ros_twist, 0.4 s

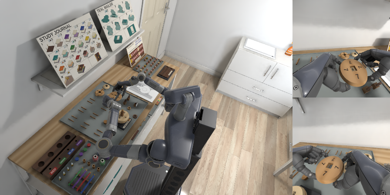R 527 -299 125, 12 68 -72, 99 -15 2, 44, tips 15 7 124, 15 89 126, 6 43 72, -10 40 65, -21 39 58. L 540 -220 126, -8 -69 -72, -99 14 -2, 46, tips 15 -4 125, 15 -86 126, 6 -44 73, -10 -41 65, -21 -40 58. Base. Camera 106 822 1321, 12 -70 -70, -94 -31 15

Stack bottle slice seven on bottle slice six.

right_twist: {linear: {x: -0.118, y: 0.126, z: 0.131}, angular: {x: -0.02, y: -0.02, z: 0.01}}
right_gripper: {position: 0.044}
right_thumb: {thumb_x: 0.000, thumb_y: 0.000, thumb_z: 0.000}
right_index: {index_x: 0.000, index_y: 0.000, index_z: 0.000}
right_middle: {middle_x: 0.000, middle_y: 0.000, middle_z: 0.000}
right_ring: {ring_x: 0.000, ring_y: 0.000, ring_z: 0.000}
right_little: {little_x: 0.000, little_y: 0.000, little_z: 0.000}
left_twist: {linear: {x: -0.119, y: 0.126, z: 0.131}, angular: {x: -0.01, y: -0.04, z: 0.03}}
left_gripper: {position: 0.046}
left_thumb: {thumb_x: 0.000, thumb_y: 0.000, thumb_z: 0.000}
left_index: {index_x: 0.000, index_y: 0.000, index_z: 0.000}
left_middle: {middle_x: 0.000, middle_y: 0.000, middle_z: 0.000}
left_ring: {ring_x: 0.000, ring_y: 0.000, ring_z: 0.000}
left_little: {little_x: 0.000, little_y: 0.000, little_z: 0.000}
cmd_vel: {linear: {x: 0.000, y: 0.000}, angular: {z: 0.000}}
